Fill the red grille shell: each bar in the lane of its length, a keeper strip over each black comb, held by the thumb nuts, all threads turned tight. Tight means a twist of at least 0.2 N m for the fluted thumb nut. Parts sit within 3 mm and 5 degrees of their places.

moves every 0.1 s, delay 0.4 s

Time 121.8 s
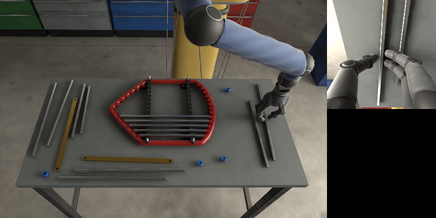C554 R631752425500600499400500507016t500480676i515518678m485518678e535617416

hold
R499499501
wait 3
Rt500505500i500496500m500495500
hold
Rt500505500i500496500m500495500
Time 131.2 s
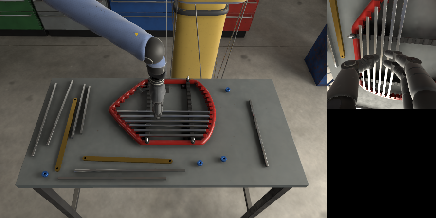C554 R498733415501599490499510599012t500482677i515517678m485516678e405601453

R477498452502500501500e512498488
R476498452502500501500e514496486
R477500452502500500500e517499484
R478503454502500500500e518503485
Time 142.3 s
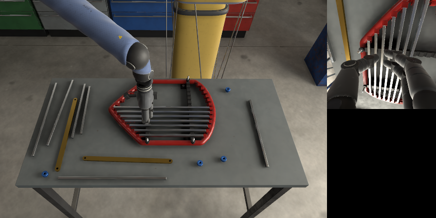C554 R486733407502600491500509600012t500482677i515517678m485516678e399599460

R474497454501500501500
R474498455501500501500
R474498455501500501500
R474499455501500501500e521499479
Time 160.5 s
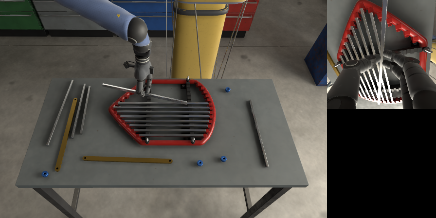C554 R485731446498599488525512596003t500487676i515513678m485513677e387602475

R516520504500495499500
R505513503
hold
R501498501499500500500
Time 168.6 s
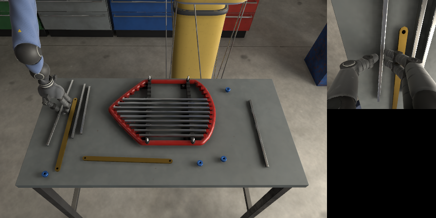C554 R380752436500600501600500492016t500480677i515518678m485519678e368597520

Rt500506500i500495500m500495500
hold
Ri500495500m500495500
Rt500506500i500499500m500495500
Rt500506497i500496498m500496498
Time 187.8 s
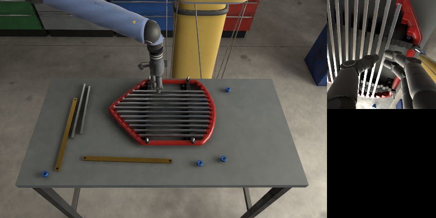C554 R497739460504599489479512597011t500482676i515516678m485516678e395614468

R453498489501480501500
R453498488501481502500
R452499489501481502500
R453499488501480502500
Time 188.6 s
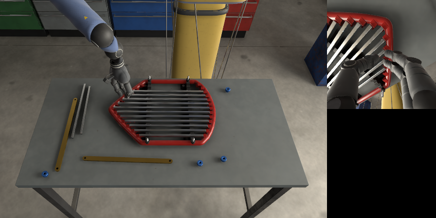C554 R456739449506600496429507570011t500482677i515516678m485516678e373600504

R453498488500480503500
R453499490500481503500
R453498489500481503500
R455499489500481502500
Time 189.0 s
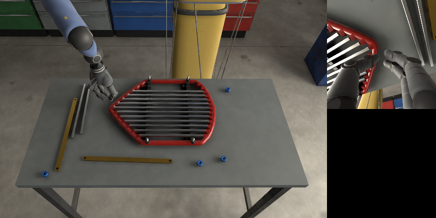C554 R436739444505600499412505547011t500482677i515516678m485516678e370597513

R457501489500482502500
R464506492500485502500
R476512495500490502500
R488512498499495502500
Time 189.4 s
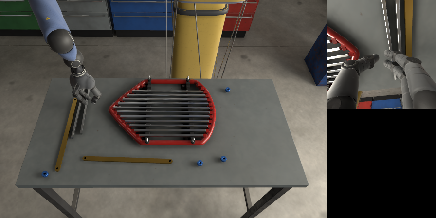C554 R415739439502600500402502520011t500482677i515516678m485517678e369595518

hold
hold
R502498501500500500500
hold
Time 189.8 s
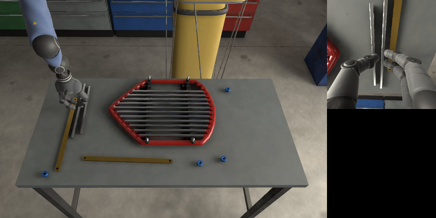C554 R402743435501600501400501502011t500482677i515516678m485517678e369595519

hold
R501507500e502499491
R500515500500499499500e503502488
R500513500e503506490
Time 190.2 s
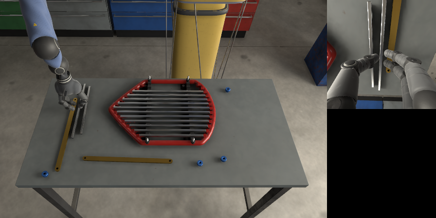C554 R401744435500600500400500501011t500482677i515516678m485517678e369596518

R500508501500500500500
R501503501
R501501502
hold
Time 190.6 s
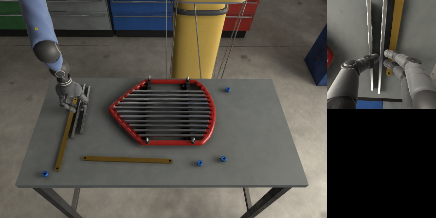C554 R401749435501600501400501500011t500482677i515516678m485517678e369595515

R501499501
hold
hold
Rt500496500i500504500m500504500
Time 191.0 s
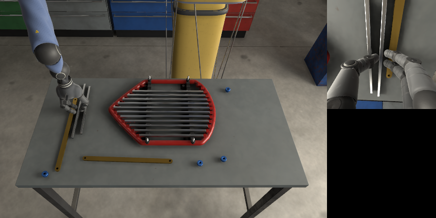C554 R401751435501600500400501500011t500482677i515516678m485517678e370597515

Rt500490500i500510500m500511500
Rt500490500
Ri500508501m500510501
Ri500506501m500508501
Ri500505501m500507501
Ri500505501
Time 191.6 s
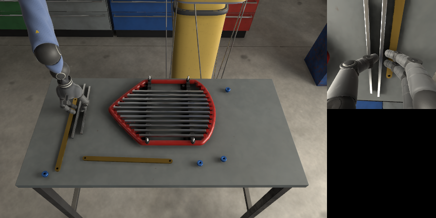C554 R401751435501600500400501500018t500478677i515520678m485519678e370597515

Rm500505501
hold
R500500501
Rm500503501
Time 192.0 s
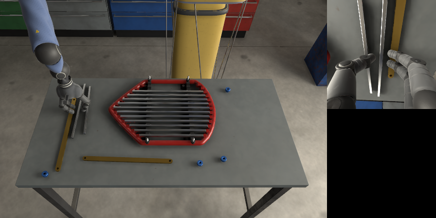C554 R401750435501600500400501500031t500472677i515526678m485527678e370597515

R499500501
hold
hold
Rm500502502
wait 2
R501499501t500506500i500497501m500496501
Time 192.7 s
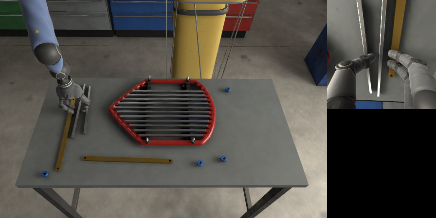C554 R401750435501600500400501500032t500472677i515527678m485527678e370597515

R502498501i500496501m500495500
R502497501t500506500i500495500m500494500
R502496501t500504499i500494499m500494499
R502495501t500503499i500497499m500496499
R502495501t500508497i500494498m500494498
R501496501t500501500i500499500m500499500
R501496501t500503499i500497499m500496499
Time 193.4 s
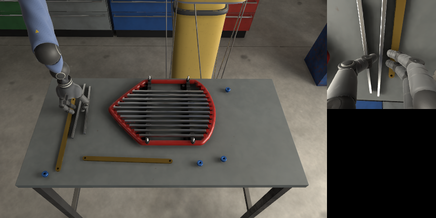C554 R401750435501600500400501500022t500478677i515523679m485522679e370597515

Rt500497502i500500501m500502501
Ri500500501
hold
hold
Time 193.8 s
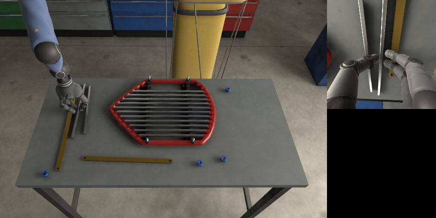C554 R401749435501600500400501500011t500483675i515518677m485517677e369596515

R503499503500500501500
R504499503500500502500
R504503502
R502507501
R501508501
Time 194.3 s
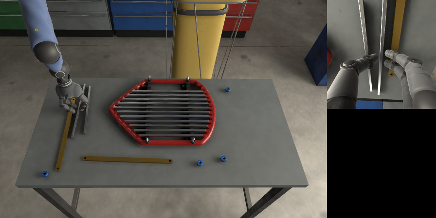C554 R401749434501600500400501500015t500481677i515518678m485518678e369596515

R501504501
hold
R501499501
Rt500499500
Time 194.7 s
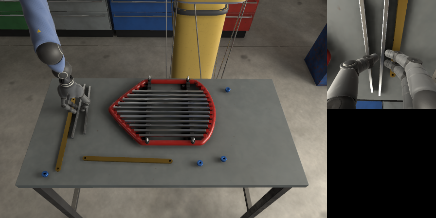C554 R402751435499600501400499500015t500481677i515518678m485518678e370597514

hold
Rt500504500i500496500m500496500
Rt500505500i500495500m500495500
Rt500505500i500495500m500495500
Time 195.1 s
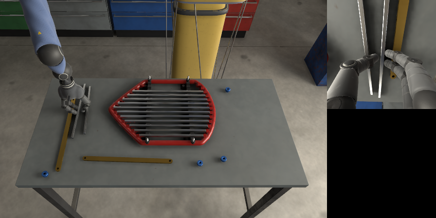C554 R402752435499600500400499500015t500481677i515518678m485518678e370597514

Rt500505500i500494500m500494500
Rt500505498i500496498m500496498
Rt500516492i500488494m500488494
Rt500526486i500481490m500481490
Rt500528485i500478490m500478490
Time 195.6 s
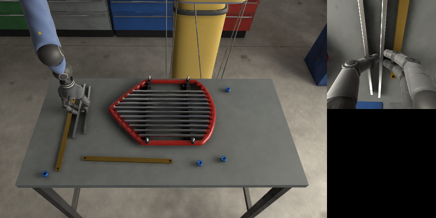C554 R402752435499600500400499500008t500484677i515514679m485515679e370597514

Rm500478490
hold
Rt500526486
hold
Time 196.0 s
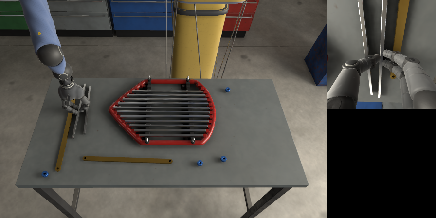C554 R402752435499600500400499500004t500487676i515513678m485513678e370598513

hold
R501487501
R502475501
R503462502499501500500
R507455504500503500500
R521459507500509499500
R537471511501515499500
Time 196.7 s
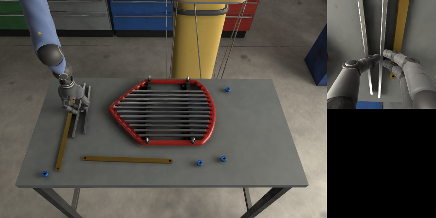C554 R402751435499600500400499500003t500487676i515513678m485513678e370597514

R546484513501518498500e501498495
R549492514500519498500e502499492
R549497515500519498500e502500490
R548499516500519498500
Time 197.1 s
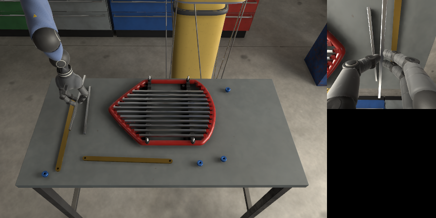C554 R406735437500600499400500506003t500487676i515513678m485513678e368593522

R548498515500519497500
R548499516500519497500
R548499515499519498500
R548499516499519498500
